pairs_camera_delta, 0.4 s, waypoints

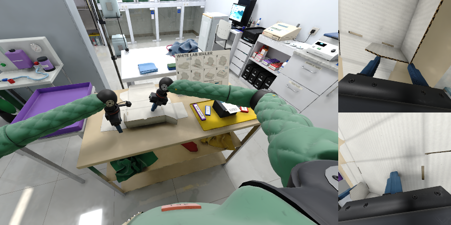R -111 -22 849, -45 67 58, 86 16 48, 0. L -289 76 734, 0 68 74, 30 70 -65, 75. Base. Head -14 47. Camera 1444, 0 -68 -74

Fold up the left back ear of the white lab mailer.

R: position x=-1 y=+14 z=+10 rotation rx=-0.3 ry=+0.4 rz=-0.5 grip=+1 | L: position x=-24 y=-25 z=+15 rotation rx=-0.5 ry=-11.1 rz=-13.7 grip=-15 | base forward=+0 left=+0 turn_left=+0.0
